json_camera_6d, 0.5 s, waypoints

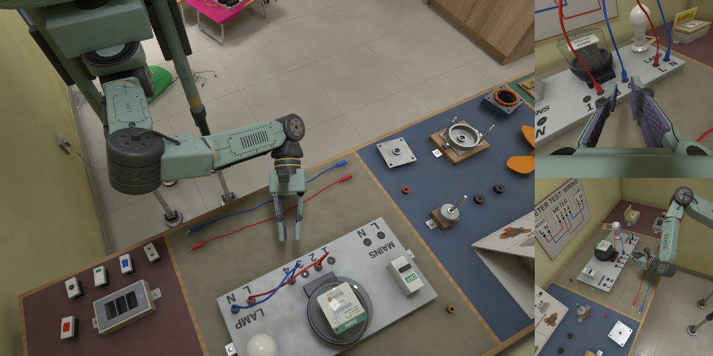R 53 128 782, 3 99 -11, -98 5 19, 21. Base. Camera 836, -4 -50 -86
{"arm": {"position": [0.053, 0.128, 0.782], "rotation": [-0.193, -0.105, -0.976, -0.981, 0.054, 0.188], "gripper": 0.021}, "base": [0.000, 0.000, 0.000]}

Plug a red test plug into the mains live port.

{"arm": {"position": [0.117, 0.056, 0.824], "rotation": [-0.501, 0.302, -0.811, -0.863, -0.242, 0.444], "gripper": 0.024}, "base": [0.000, 0.000, 0.000]}
